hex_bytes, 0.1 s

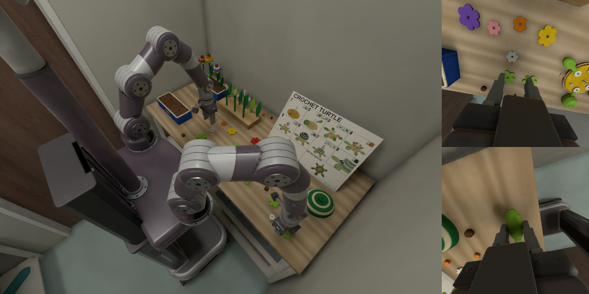R 207 833 223, 1 100 -1, -82 0 -57, 33. L -96 754 773, 1 100 0, 67 0 -74, 44. Base. Camera 876, -4 79 61, 100 4 0

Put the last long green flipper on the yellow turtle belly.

7017D27C98127EF5FAC248017FA801800800800892800800800
